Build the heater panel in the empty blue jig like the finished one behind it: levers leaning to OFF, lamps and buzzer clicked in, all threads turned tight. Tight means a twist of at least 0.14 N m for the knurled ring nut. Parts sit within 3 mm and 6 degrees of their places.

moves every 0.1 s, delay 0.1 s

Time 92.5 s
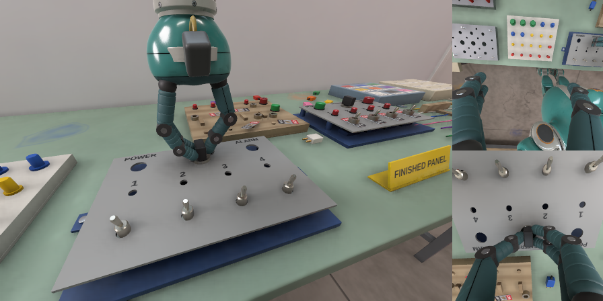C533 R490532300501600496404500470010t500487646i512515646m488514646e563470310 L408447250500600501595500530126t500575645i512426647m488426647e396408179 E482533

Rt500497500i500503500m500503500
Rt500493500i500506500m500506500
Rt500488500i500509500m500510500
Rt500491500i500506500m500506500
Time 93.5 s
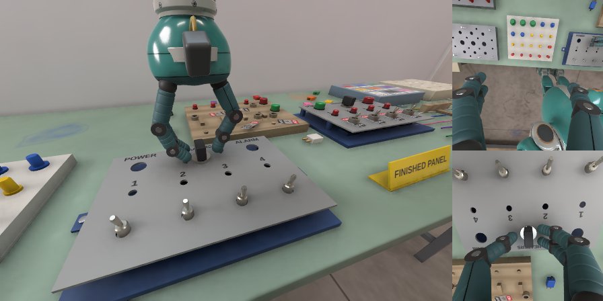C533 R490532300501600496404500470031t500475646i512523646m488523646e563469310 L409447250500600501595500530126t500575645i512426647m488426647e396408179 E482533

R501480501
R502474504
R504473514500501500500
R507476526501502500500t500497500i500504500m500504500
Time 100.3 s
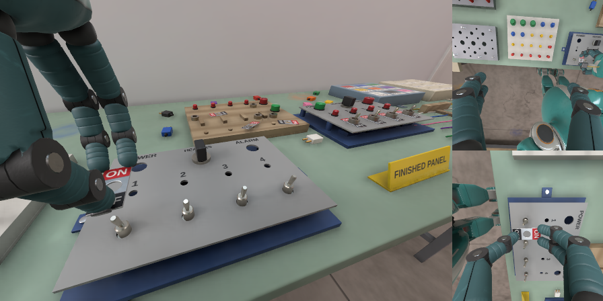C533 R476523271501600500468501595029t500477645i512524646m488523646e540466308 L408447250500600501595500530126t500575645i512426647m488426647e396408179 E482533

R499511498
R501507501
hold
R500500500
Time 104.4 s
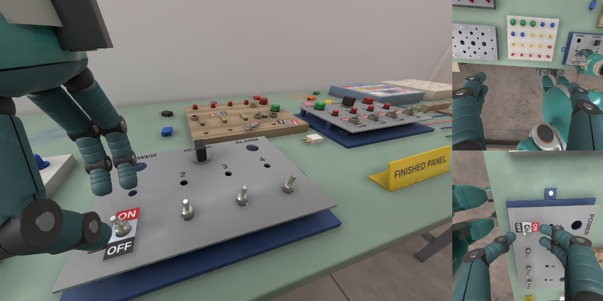C533 R475524272505600501470501595037t500472645i512526647m488527647e538465307 L408447250500600501595500530126t500575645i512426647m488426647e396408179 E482533

R508481533500516501500e521485505
R510489544501521501500
R512495553501526501500
R513499557501528501500
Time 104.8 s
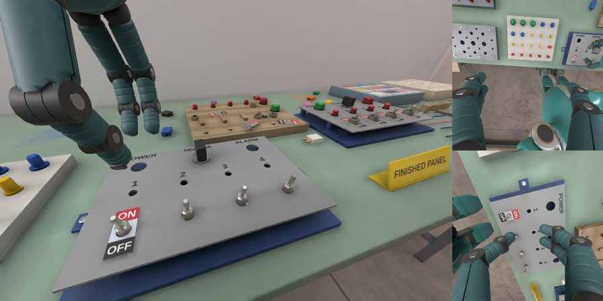C533 R479517288505600500497500600039t500471645i512527647m488527647e548461310 L409447250500600501595500530126t500575645i512426647m488426647e396408179 E482533

R514500560501529501500
R514500559502528501500
R514500559502528501500
R514500559501529501500
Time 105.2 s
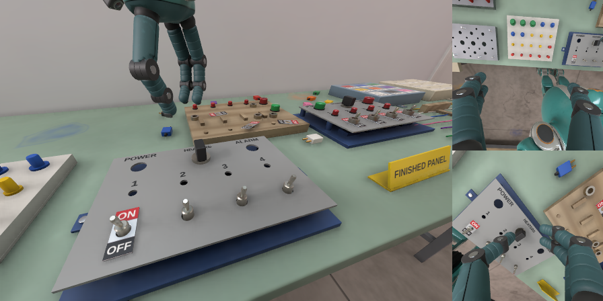C533 R484517314503600500540499592039t500471645i512527647m488527647e557461310 L409447250500600501595500530126t500575645i512426647m488426647e396408179 E482533

R514500558501529502500
R514500558501528501500e500498500
R513502555501526501500e493498500
R511504550502524501500e489501499
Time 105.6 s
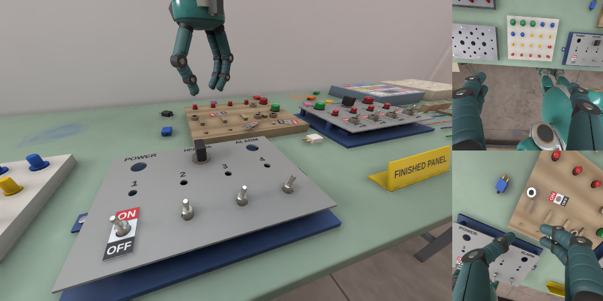C533 R490517340501600499575500566039t500471645i512527647m488527647e557461310 L409447250500600501595500530126t500575645i512426647m488426647e396408179 E482533

R509511540501520501500e488506499
R506518529501515500500
R503523516501508500500
R501521507501503500500
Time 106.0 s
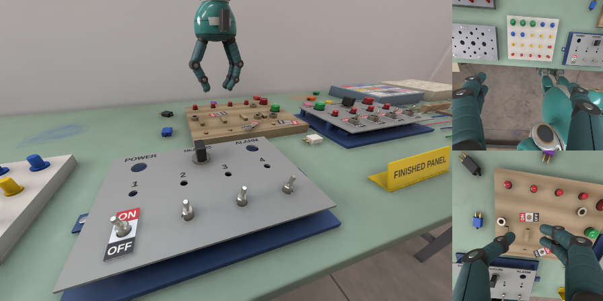C533 R494523356500600500590500543039t500471645i512527647m488527647e552465310 L409448251500600501595500530126t500575645i512426647m488426647e396408179 E482533

R500517502
R500512500
hold
hold
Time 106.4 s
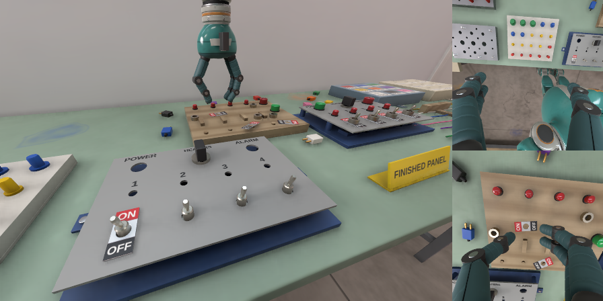C533 R494529357500600500591500542039t500471645i512527647m488527647e552468310 L409447250500600501595500530126t500575645i512426647m488426647e396408179 E482533

R500500500
hold
R500501500
R500505500
R499510500
R499515500
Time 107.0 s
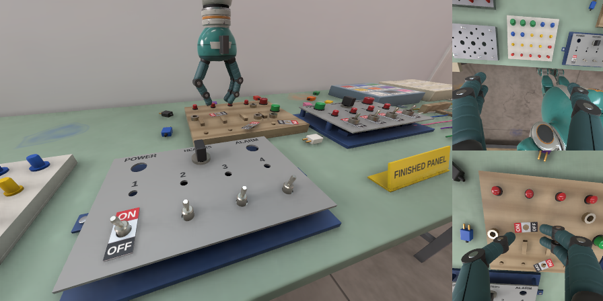C533 R494531357500600500591500542039t500471645i512527647m488527647e552469310 L409447250500600501595500530126t500575645i512426647m488426647e396408179 E482533

R499516500
R500512501
R500506501
R500502500
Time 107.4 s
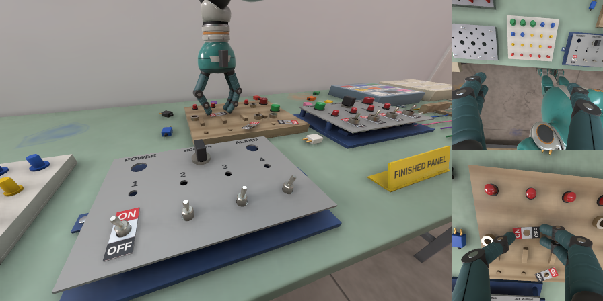C533 R494537357500600500591500542039t500471645i512527647m488527647e551472310 L409447250500600501595500530126t500575645i512426647m488426647e396408179 E482533

hold
hold
Rt500505500i500495500m500495500
R500501500
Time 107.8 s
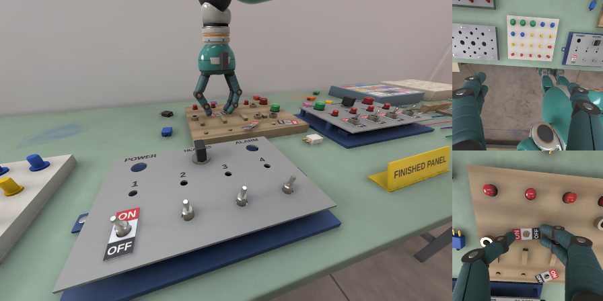C533 R494537357500600500591500542037t500472645i512526647m488527647e551472310 L409447250500600501595500530126t500575645i512426647m488426647e396408179 E482533

Ri500495500m500495500
Rt500505500i500495500m500495500
Rt500505500m500495500
Rt500502499i500498499m500499499
Rt500505498i500496498m500496498
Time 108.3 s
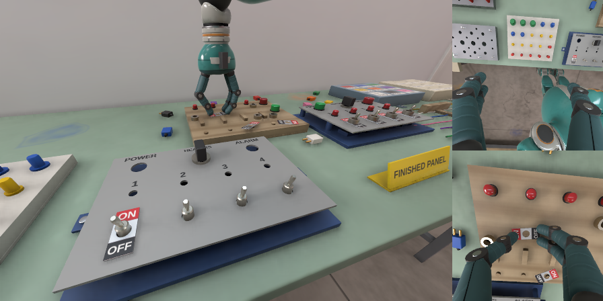C533 R494537357500600500591500542029t500476645i512522647m488522646e551472310 L409447250500600501595500530126t500575645i512426647m488426647e396408179 E482533

Rt500508497i500493498m500494498
Rt500509497i500493498
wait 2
R500495500m500493498
R500488500
R500477500
R500470499500499500500
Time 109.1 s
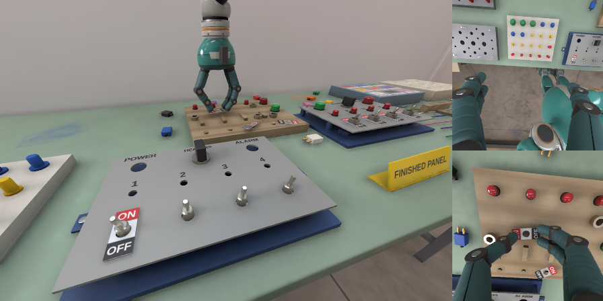C533 R494533357500600500591500543029t500476645i512522647m488522647e551471310 L409447250500600501595500530126t500575645i512426647m488426647e396408179 E482533

R500467497500494500500
R500469493500488500500
R500476487499479500500
R499485480499469500500
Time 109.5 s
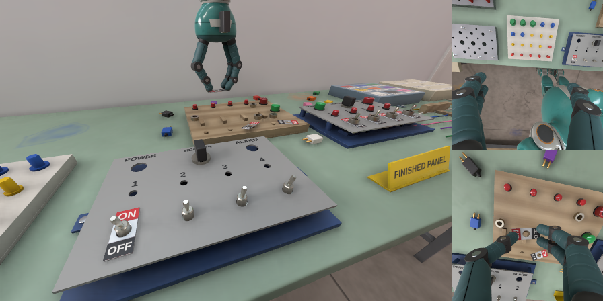C533 R494519353500600500581500559029t500476645i512522647m488522647e554464310 L409447250500600501595500530126t500575645i512426647m488426647e396408179 E482533

R498493475500461500500e514494501
R498498473500456499500e514496500
R499500472499455499500e512499500
R499501471498454500500e511501500
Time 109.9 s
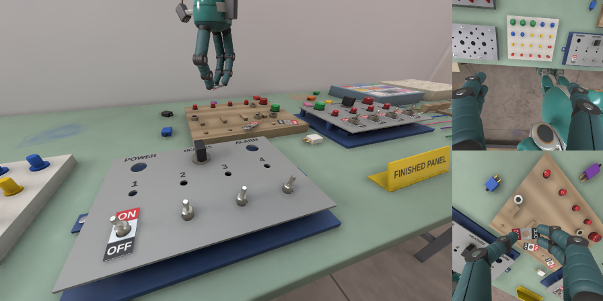C533 R493517342500600500529499596029t500476645i512522647m488522647e560462310 L408447250500600501595500530126t500575645i512426647m488426647e396408179 E482533

R499500472499454500500
R499501471499453500500
R498501471499454500500
R498500471499454500500
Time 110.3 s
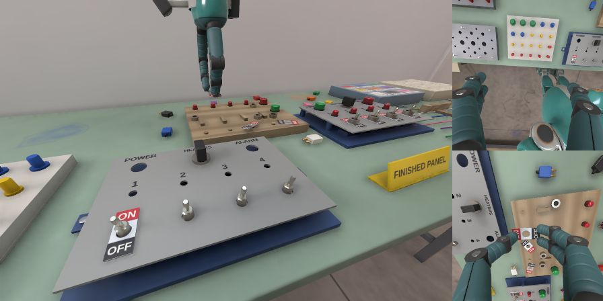C533 R493517329500600500460500592029t500476645i512522647m488522647e564463310 L409447250500600501595500530126t500575645i512426647m488426647e396408179 E482533

R498500472499454499500
R499500472499454500500e503498500
R499500471499454500500
R498500471499454500500
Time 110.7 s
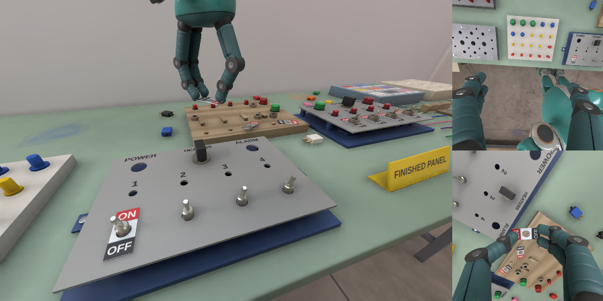C533 R492517316501600499411501545029t500476645i512522647m488522647e566463310 L409447250500600501595500530126t500575645i512426647m488426647e396408179 E482533

R498500471499454500500
R498500472499454500500
R498500471499454500500
R499501471500454500500e496499500
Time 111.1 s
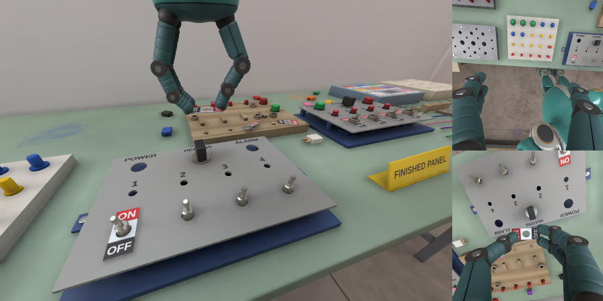C533 R491517303501600499403500476029t500476645i512522647m488522647e565464310 L409447250500600501595500530126t500575645i512426647m488426647e396408179 E482533

R499500472500454500500
R498500472499454500500
R498501471498454500500
R499500471499454500500
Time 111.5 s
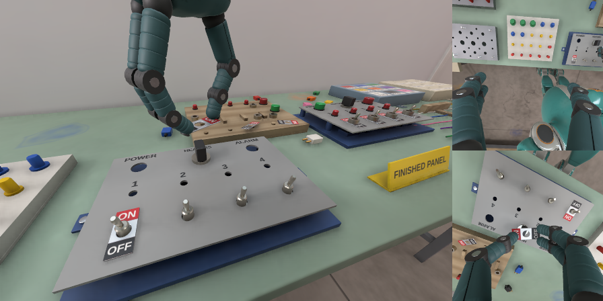C533 R491517292501600499435500424029t500476645i512522647m488522647e563464310 L409447250500600501595500530126t500575645i512426647m488426647e396408179 E482533

R499499471499454501500
R498500472499455501500
R499505475499460500500
R499510478500466500500
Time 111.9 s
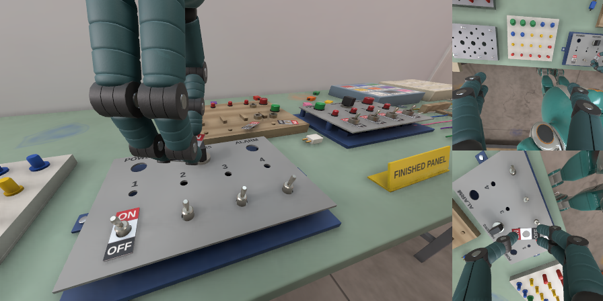C533 R490518279501600498505498400029t500476645i512522647m488522647e557466310 L409447250500600501595500530126t500575645i512426647m488426647e396408179 E482533

R499515485500476500500
R499517492499485500500
R500516496500493500500
R501512499
